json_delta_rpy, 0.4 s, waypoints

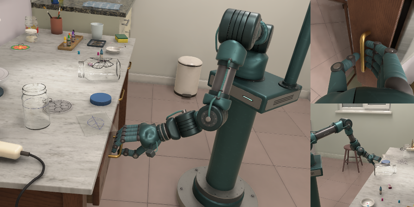R 731 62 46, 70 -53 -48, 38 -28 88, 14, tips 0 -16 143, 35 16 146, 12 16 146, -12 16 146, -35 16 146. Camera 1149 744 631, -56 -69 -45, -81 58 10

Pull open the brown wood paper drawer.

{"arm": {"position": {"x": 3.2, "y": -1.9, "z": -5.6}, "rotation": {"roll": 0.0, "pitch": 0.0, "yaw": 0.1}, "grip": 0.00, "thumb": {"thumb_x": 0.0, "thumb_y": 8.7, "thumb_z": -2.7}, "index": {"index_x": 0.0, "index_y": -5.1, "index_z": -0.8}, "middle": {"middle_x": 0.0, "middle_y": -5.1, "middle_z": -0.8}, "ring": {"ring_x": 0.0, "ring_y": -5.1, "ring_z": -0.8}, "little": {"little_x": 0.0, "little_y": -5.1, "little_z": -0.8}}}
